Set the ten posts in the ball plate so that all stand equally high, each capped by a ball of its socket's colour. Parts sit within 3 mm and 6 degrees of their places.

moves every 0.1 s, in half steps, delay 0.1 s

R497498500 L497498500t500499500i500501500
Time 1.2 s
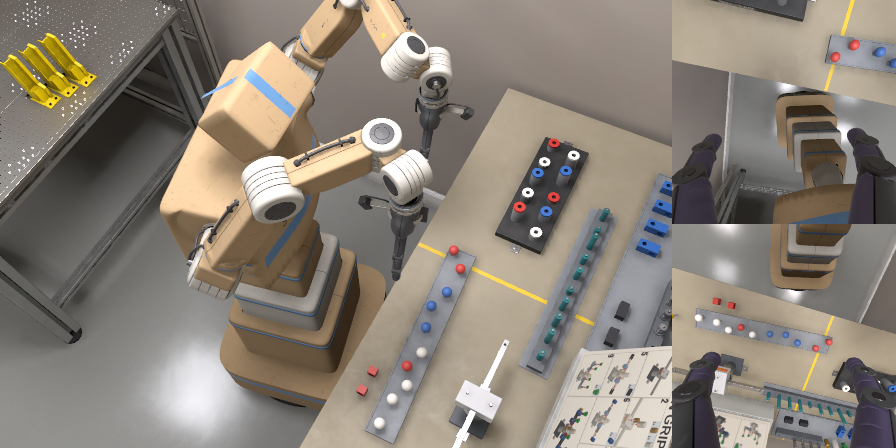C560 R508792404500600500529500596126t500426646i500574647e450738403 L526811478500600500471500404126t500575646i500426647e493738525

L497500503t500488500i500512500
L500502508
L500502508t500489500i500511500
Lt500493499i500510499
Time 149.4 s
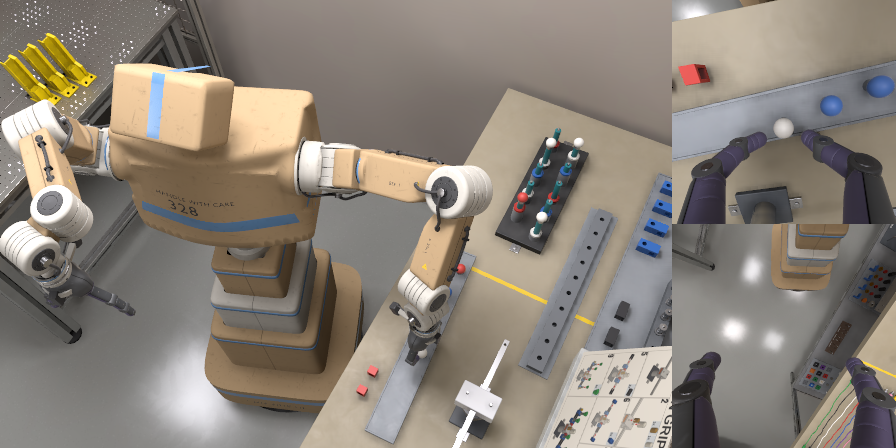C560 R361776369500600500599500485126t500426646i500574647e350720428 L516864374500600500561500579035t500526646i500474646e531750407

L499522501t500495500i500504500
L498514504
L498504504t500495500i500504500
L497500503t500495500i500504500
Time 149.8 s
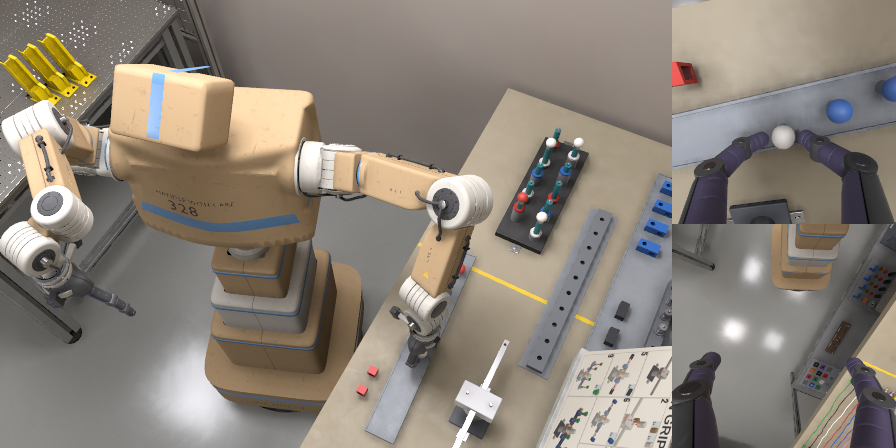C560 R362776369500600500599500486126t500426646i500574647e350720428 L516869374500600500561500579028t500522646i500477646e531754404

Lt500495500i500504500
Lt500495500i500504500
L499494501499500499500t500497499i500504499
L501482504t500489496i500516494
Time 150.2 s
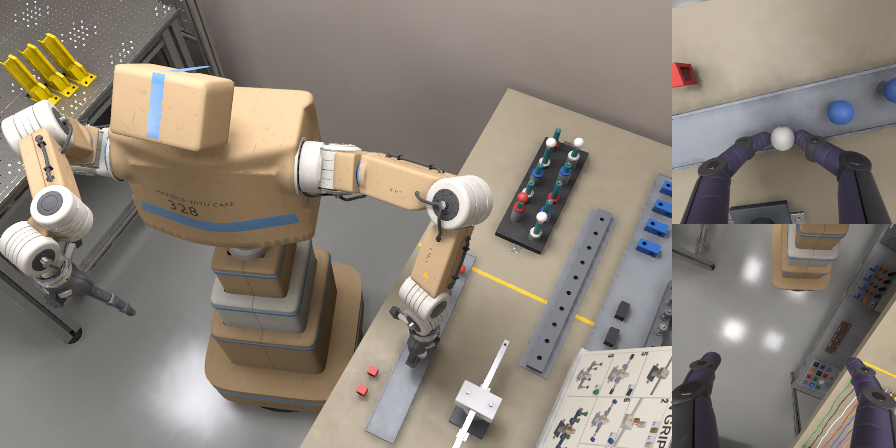C560 R361776369500600500599500485126t500426646i500574647e350720428 L516869374500600500561500579021t500518646i500480647e531754404

L504468510t500482491i500528487
L520458533500504500500t500480490i500531485
L539456556500508500500t500479490e521468566
L551458575500510500500t500480491e520464580
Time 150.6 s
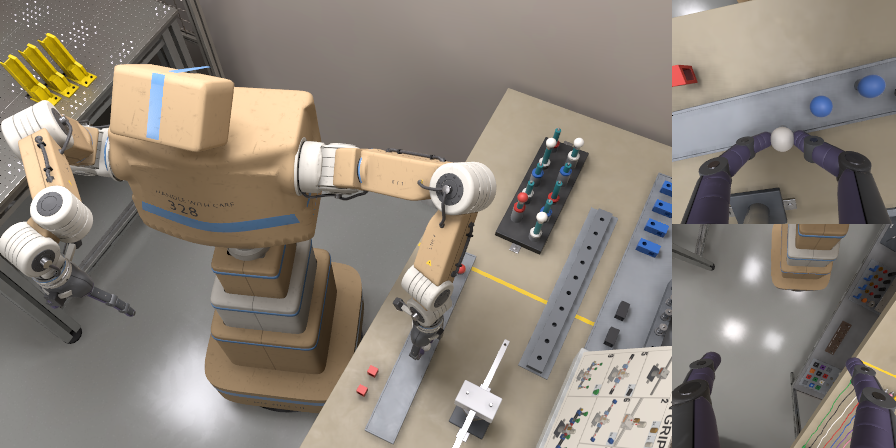C560 R361776369500600500599500486126t500426646i500574647e350720428 L520863378500600500562500578018t500516645i500481646e533751409

L557464584501510499500e513464581
L561468588501510499500e503462582
L561468585501510499500e493460575
L561468588501510499500e486460570
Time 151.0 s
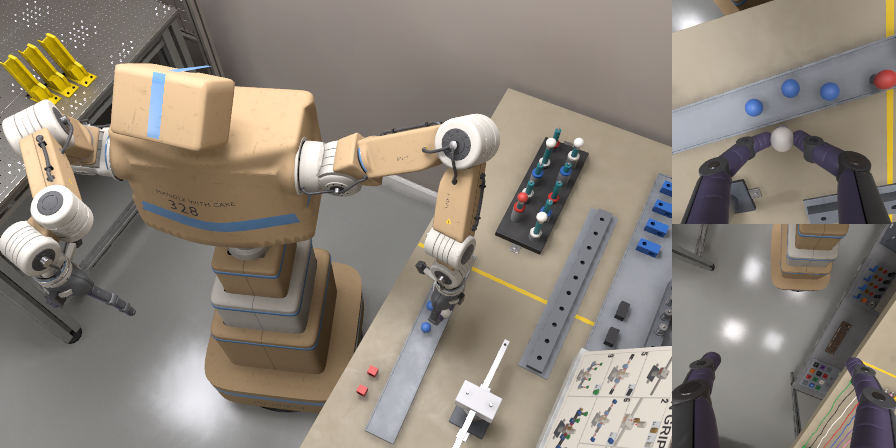C560 R362776369500600500599500485126t500426646i500574647e350720428 L532856395500600499568501573017t500516645i500481646e536743428

L561468588501510499500e481464564
L561470588501508499500e478470559
L562468587501508499500
L561468588500510500500
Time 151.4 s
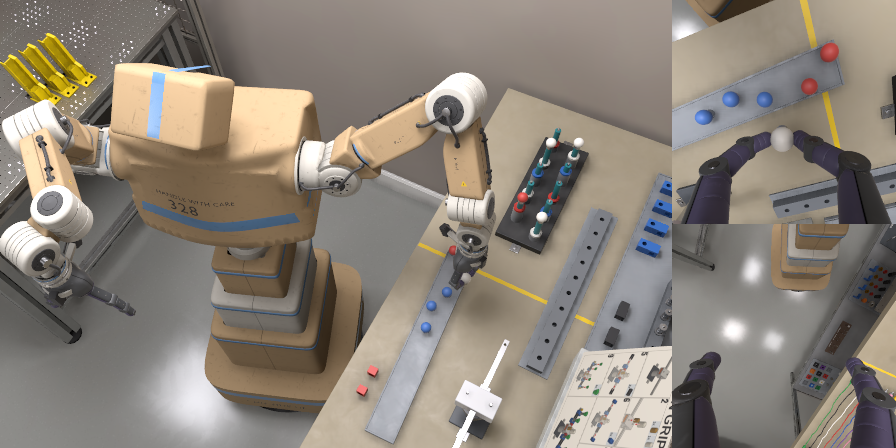C560 R361776369500600500599500485126t500426646i500574647e350720428 L545850413500600499573500568017t500516645i500481646e532735443

L559468587500510500500
L561468588501510499500
L561468588503510500500
L562468587501510499500
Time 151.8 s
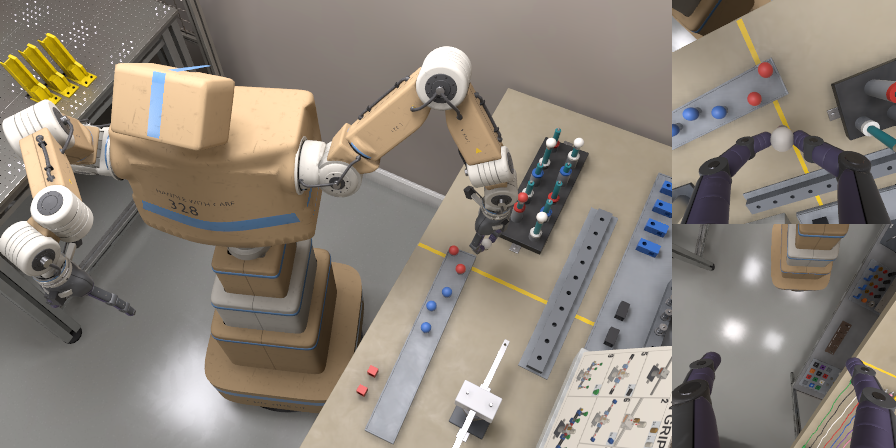C560 R361776369500600500599500485126t500426646i500574647e350720428 L558844432500600499578501563017t500516645i500481646e527731454

L560470584501510499500
L558470585501510499500
L558470585501510499500
L559468587501508499500
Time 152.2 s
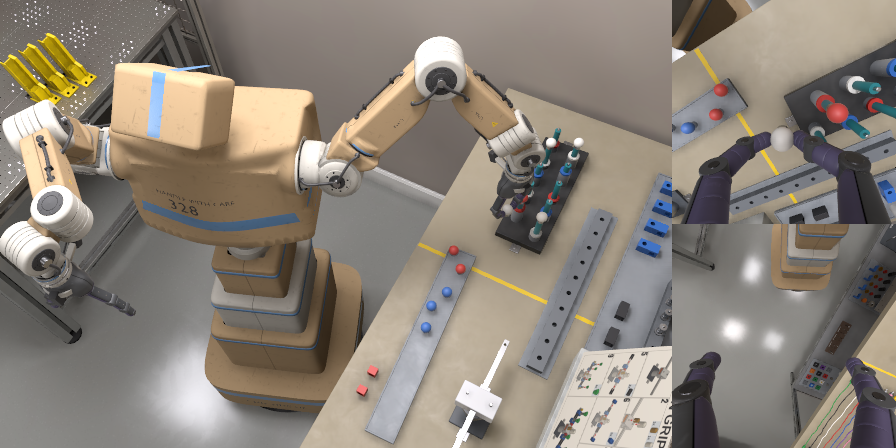C560 R362776369500600500599500485126t500426646i500574647e350720428 L571838450500600499582501557017t500516645i500481646e525731460

L560470584501508499500
L557484581500510500500
L551500575501510499500
L538526555501510499500
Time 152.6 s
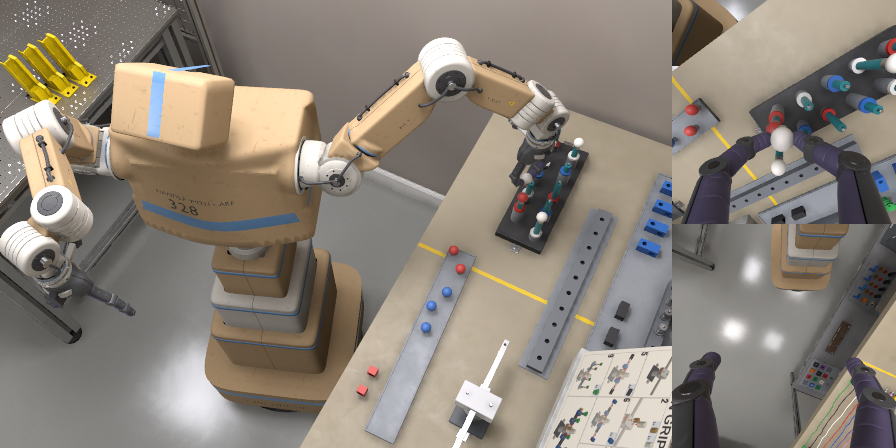C560 R361776369500600500599500485126t500426646i500574647e350720428 L584834467499600499586501551017t500516645i500481646e529735462

L522542535501508499500
L509538516500506497500
L501524507
L497510503
